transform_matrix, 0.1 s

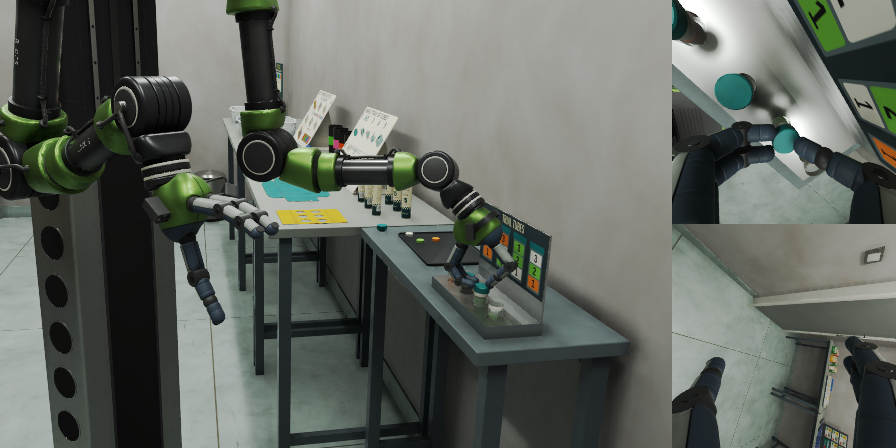R 426 -275 230, 83 -13 -54, 53 -8 84, 126, tips 0 -75 146, 12 74 147, -12 74 147. L 539 304 56, 15 0 -99, 99 -2 15, 17, tips 0 18 129, 12 -16 130, -12 -16 129. Base. Camera 894 -847 484, -49 83 -26, 86 51 3
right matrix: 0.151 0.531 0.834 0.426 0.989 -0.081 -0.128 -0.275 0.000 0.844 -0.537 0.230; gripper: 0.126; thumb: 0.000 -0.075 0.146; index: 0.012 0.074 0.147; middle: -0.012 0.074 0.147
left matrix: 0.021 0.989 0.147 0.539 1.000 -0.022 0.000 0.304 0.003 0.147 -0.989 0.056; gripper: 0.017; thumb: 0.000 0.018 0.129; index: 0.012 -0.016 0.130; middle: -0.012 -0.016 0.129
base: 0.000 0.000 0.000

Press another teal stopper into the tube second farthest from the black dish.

right matrix: 0.151 0.533 0.833 0.427 0.989 -0.080 -0.129 -0.275 -0.002 0.842 -0.539 0.230
left matrix: 0.022 0.991 0.130 0.535 1.000 -0.021 -0.004 0.303 -0.001 0.130 -0.992 0.039; gripper: 0.001; thumb: 0.000 0.005 0.122; index: 0.012 -0.007 0.125; middle: -0.012 -0.006 0.126
